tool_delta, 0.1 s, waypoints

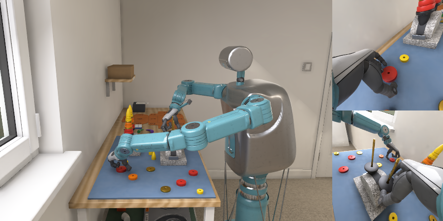R 40 439 1330, 23 90 -36, -84 0 -54, 31, tips 15 15 110, 16 78 110, 6 45 63. L -205 552 1140, 20 91 37, 89 0 -46, 40, tips 15 -9 116, 15 -84 116, 6 -43 74. Base. Camera 573, 0 23 97, 100 -1 0

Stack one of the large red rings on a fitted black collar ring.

R494500513500500499485t500504500i500495499m500500500 L496500508500500500501t500500500i500500500m500500499 B500500500
